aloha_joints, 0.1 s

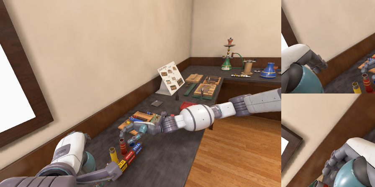R joints 64 45 -61 102 11 1 132, 745 -4 117, 6 100 -6, 100 -6 -3, 36, tips 21 29 153, 34 86 155, 9 86 155. L joints 54 70 -23 130 63 -45 34, 647 229 265, 27 -37 -89, -86 32 -40, 119, tips 22 14 152, 30 -130 154, 6 -130 154. Torso joints 440. Base. Camera 327 346 592, 59 -70 -40, -79 -61 -10
[0.944, 1.230, -0.405, 2.273, 1.098, -0.779, 0.588, 1.00, 0.022, 0.014, 0.152, 0.030, -0.130, 0.154, 0.006, -0.130, 0.154, 1.126, 0.789, -1.061, 1.782, 0.189, 0.015, 2.305, 0.31, 0.021, 0.029, 0.153, 0.034, 0.086, 0.155, 0.009, 0.086, 0.155, 0.440, 0.000, 0.000, 0.000]

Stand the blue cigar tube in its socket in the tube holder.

[0.943, 1.231, -0.405, 2.273, 1.099, -0.779, 0.587, 1.00, 0.022, 0.014, 0.152, 0.030, -0.130, 0.154, 0.006, -0.130, 0.154, 1.195, 0.860, -1.109, 1.836, 0.238, -0.071, 2.338, 0.26, 0.022, 0.034, 0.153, 0.034, 0.083, 0.155, 0.009, 0.085, 0.155, 0.440, 0.000, 0.000, 0.000]
